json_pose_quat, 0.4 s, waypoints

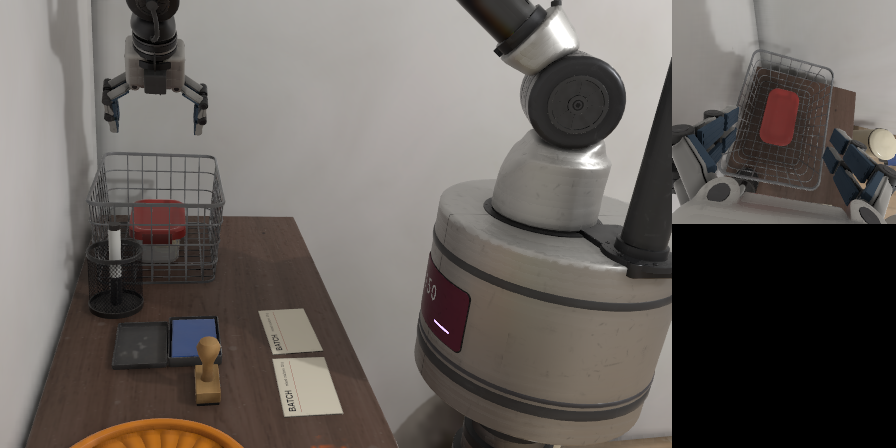R 557 -351 255, 0 -50 -86, -100 -1 1, 120. Camera 525 728 509, -25 -90 -36, -97 23 10
{"arm": {"position": [0.557, -0.351, 0.255], "rotation": [0.185, 0.687, -0.678, 0.183], "gripper": 0.120}}

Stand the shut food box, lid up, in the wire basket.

{"arm": {"position": [0.556, -0.346, 0.263], "rotation": [0.186, 0.687, -0.679, 0.181]}}
